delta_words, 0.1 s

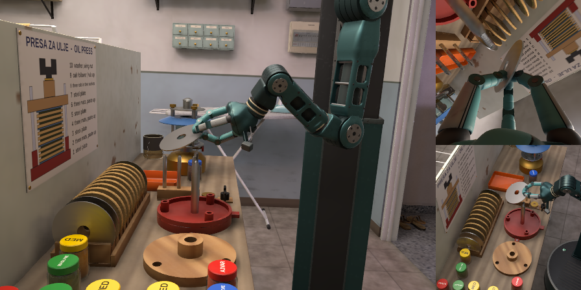R -47 157 974, -94 33 10, -34 -90 -26, 0, tips 0 -11 152, 4 2 150, -4 2 151. Base. Camera 374, 1 20 98, 100 -4 0

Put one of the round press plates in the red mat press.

R right 21 down 8 near 13 tipnear 8 cw 5 tipleft 5 open 42t500532477i467481467m534480464 B500500500
